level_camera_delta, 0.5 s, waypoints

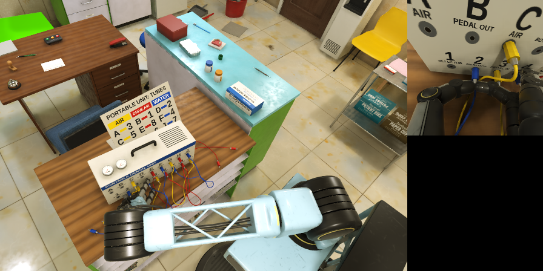R -241 1272 526, -34 61 72, 83 -16 53, 0, tips 0 -12 156, 30 107 171, 0 8 158, -30 108 170. Base. Camera 1303, 8 80 59, 100 -9 0

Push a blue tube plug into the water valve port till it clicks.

R500501500501501501524t500487503i500516487m500516502r500512491 B500500500
